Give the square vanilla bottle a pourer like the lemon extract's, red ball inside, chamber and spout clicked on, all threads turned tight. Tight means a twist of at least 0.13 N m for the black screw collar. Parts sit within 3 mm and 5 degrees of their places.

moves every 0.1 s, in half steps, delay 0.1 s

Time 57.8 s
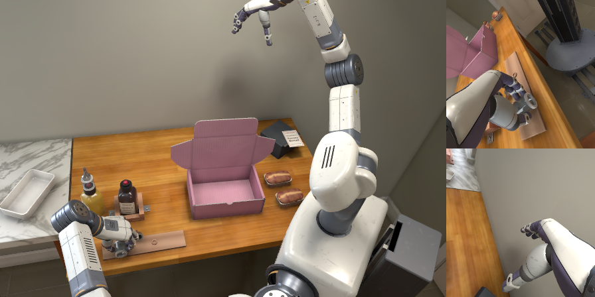C544 R532631512500600500415500552096t515488623i521606624m504606625r487607622l472604602e605646495 L444749397497599510404500471029t515476624i524432625m506432625r490460566l479461559e460705319

Lt503475492i498513496m499513495r500500497
Li498514496l501500497
Lr500500497
Lr500500497l501499498
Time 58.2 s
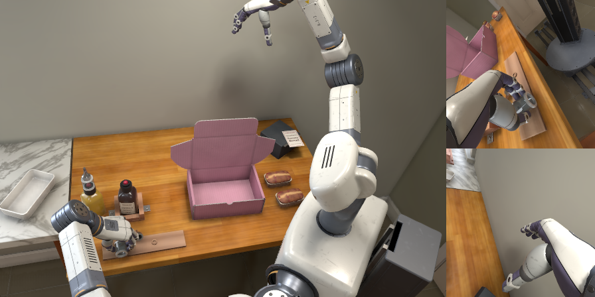C544 R532631512500600500415500552096t515488623i521606624m504606625r487607622l472604602e605646495 L444749397497599510404500471027t515474624i523432625m506432625r490460562l479461556e460705319

Lt502475492l500500498
L500496500m500512496r499500497l500500498
L500476500503498501500
L502454499505498502500r500499498l500499498
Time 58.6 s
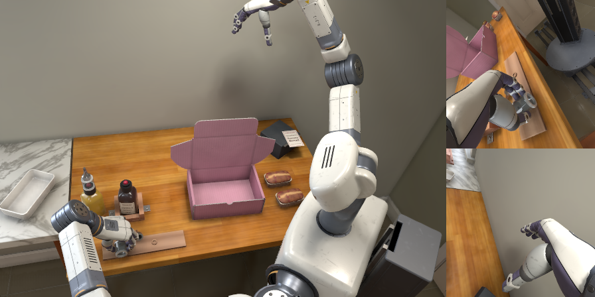C544 R532631512500600500415500552096t515488623i521606624m504606625r487607622l472604602e605646495 L444749397497599510404500471027t515474624i524432625m506432625r490460559l479460553e460705319

L501438497515498507500
L502434495525498510500e504478452
L502436493534498513500r499499499l500499499
L504438492537496515500
